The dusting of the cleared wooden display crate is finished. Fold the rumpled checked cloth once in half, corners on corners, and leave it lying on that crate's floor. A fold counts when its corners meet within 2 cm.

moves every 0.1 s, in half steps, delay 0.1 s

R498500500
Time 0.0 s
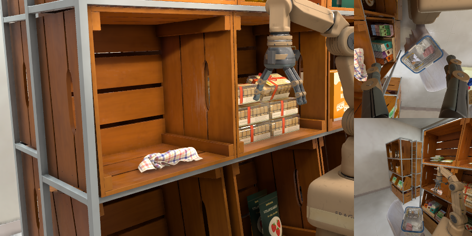C510 R558536515499600500573500432106t500437622i510562623m490562623e604503529

Rt500497499i500503499m500503499
Rt500489494i500512494m500512494
Rt500479486i500522486m500522486
Rt500475480i500526480m500526480
Rt500480482i500521482m500521482
hold
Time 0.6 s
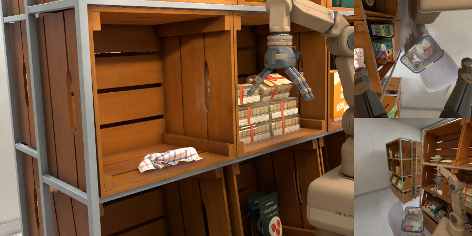C510 R558536515499600500573500432106t500412605i510588606m490588606e604503529

hold
hold
R496502500500502500500t500498497i500502498m500502498
R492502502500510502500t500507506i500497503m500497503
R488504504500520504500t500511509i500490507m500490507
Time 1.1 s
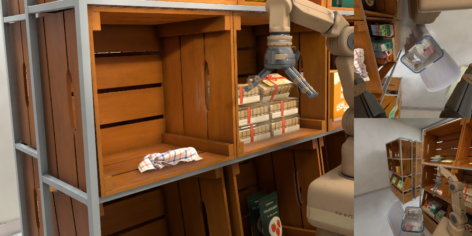C510 R558536515499600500572501430106t500409602i510591604m490591604e604503529

R480506508500536506500
R472508509500550508500i500489507m500489507
R464510511498564512500i500488508m500488508
R460512513498572516500i500488508m500488508
R458514515496576516500t500503502i500488508m500488508
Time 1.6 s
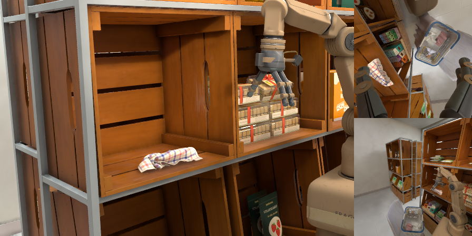C510 R551538518491600501534504406106t500420612i510575615m490575615e603503529

R458514515492578516500t500510507i500489507m500489507
R458512515490578518500t500512508i500489504m500489504
R458512515488576518500t500513508i500488503m500488503
R458514515486576518500t500512506i500489501m500489501
R458514515484576518500t500510503i500488500m500488500
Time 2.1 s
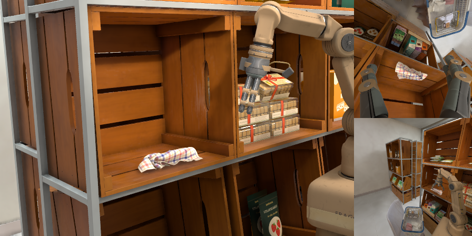C510 R538542522476597503457493410106t500434621i510556623m490556623e601504530

R458512513482576518500t500509502i500489500m500489500
R458512513480574520500t500508500i500490500m500491500
R458514515478574520500t500510500i500496500m500496500
R458514515476574520500t500510500i500497500m500497500
R458512515476572520500t500510500
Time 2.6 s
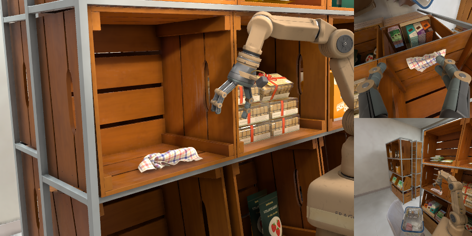C510 R528546526465593505416470455083t500448623i510545623m490545623e599504531

R458514513474572521500t500498500i500498500
R458514515470572521500t500499500i500499500
R458512515468570521500t500503500
R460514515466568521500t500502500m500499500
R460514513464568521500t500503500
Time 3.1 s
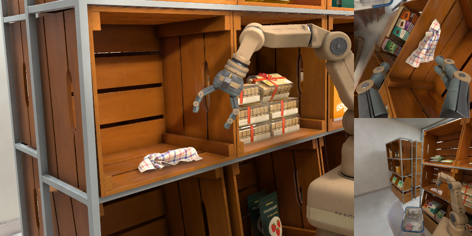C510 R516549530452587508416452526076t500453623i510543623m490544623e596506531

R458514513462566523500i500499500
R458512515462566523500
R458514515460564523500
R458514513458562523500t500501500m500499500
R458514513456562523500t500502500i500501500m500500499
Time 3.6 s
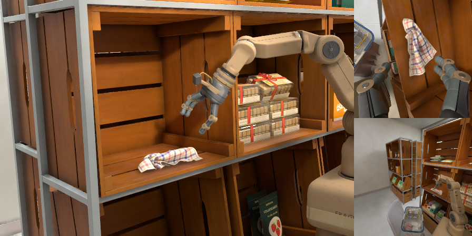C510 R505553534440580510460460583074t500454623i510543623m490543623e592508532

R460512515456560523500m500500499
R464512513458552521500m500501500
R468510509464542519500
R476506508474530513500
R486504506482520510500
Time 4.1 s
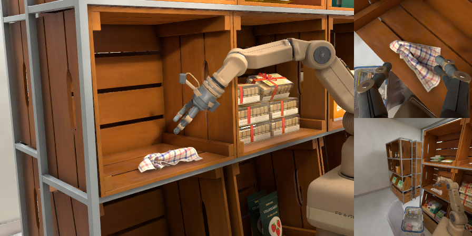C510 R495556537432572511510494599073t500456623i510543623m490544623e587511533

R492502502490512506500
Rm500499500
hold
R500502500
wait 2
R496504502500496498500t500502500i500498500m500497500
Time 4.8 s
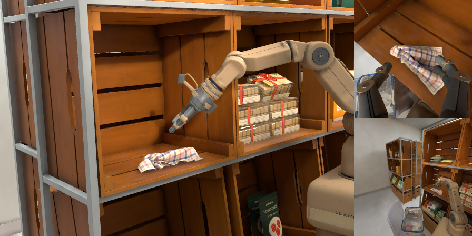C510 R494556537430570512517500599073t500456623i510543623m490543623e586512533

R492512504502492494500t500501500i500499500m500499500
R486522508502488490500m500499500
R482530510502482488500t500501500m500499500
R478538514502478486500t500500499
R474544515502476484500i500499500
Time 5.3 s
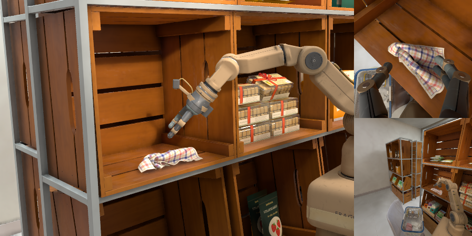C510 R491560539434575507508498600071t500457623i510543623m490542623e582515535

R474546515502476484500m500499500
R478546514502478486500t500501500m500498500
R484544510502484490500t500502500i500498500m500499500
R490540506502490494500i500499500m500499500
R494536504m500499500
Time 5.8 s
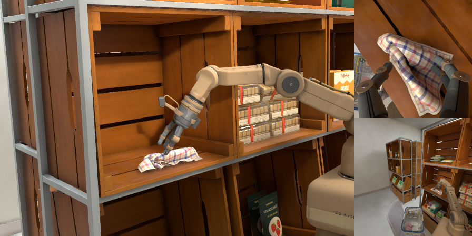C510 R486573542444583496487496599069t500458622i510542623m490540623e570531539

R496532504500498498500i500499500
R496526506m500499500
R496518506m500499500
R498512504m500501500
R498508502t500497500i500503500m500504500
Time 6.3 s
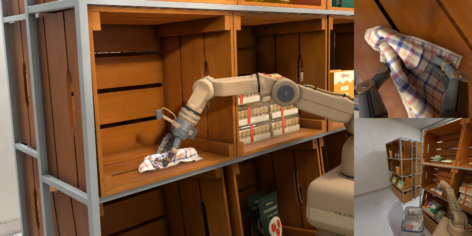C510 R484581544446584495485496599067t500458622i510541623m490539623e568536540

R494508500500502502500t500497501m500506500
R490508500500504504500i500502500
R486508498498504504500t500492501i500506500m500510500
R484508496498504504500t500496500i500502500m500504500
R484508494500504506500t500491500i500507500m500508500
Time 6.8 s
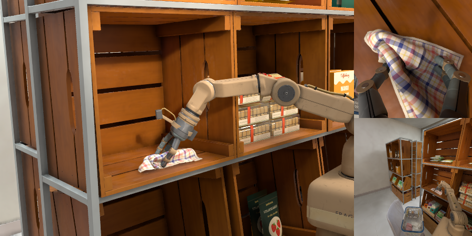C510 R483581544443582495487497599075t500455622i510544623m490545623e568536541

R486508494t500496499i500502499m500503500
R486508496500502504500t500491499i500507500m500507500
R484508496500502506500t500495499i500502500m500503500
R486508496500504506500t500491498i500507500m500508500
R486508496500504506500t500495499i500502500m500503500
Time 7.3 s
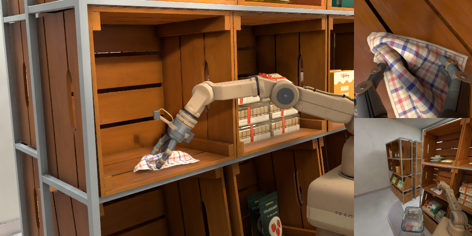C510 R480581543439579495489498599093t500445622i510551623m490554623e567538540

R484508494500502506500t500491499i500507500m500507500
R486508494500502506500t500497500i500502500m500502500
R486508494500502506500t500496500i500507500m500506500
R484508496500502506500t500502502i500503500m500502501
R482510496500502506500t500499501i500507499m500506499
